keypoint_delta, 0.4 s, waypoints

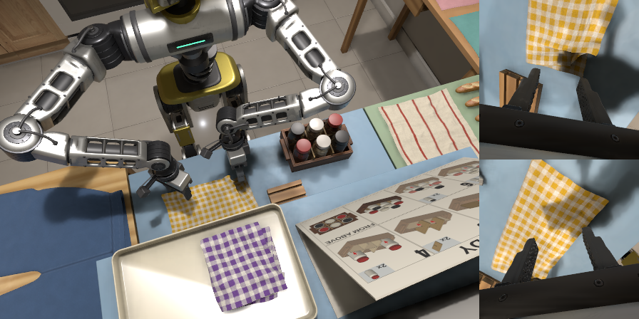R -223 914 284, 4 99 -14, -88 11 46, 60. L -41 927 352, 10 93 -35, -27 36 89, 51. Base. Camera 1849, -4 92 39, 100 4 0

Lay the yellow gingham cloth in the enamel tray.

R544503480507509556488498488 L522475492498501508498505506
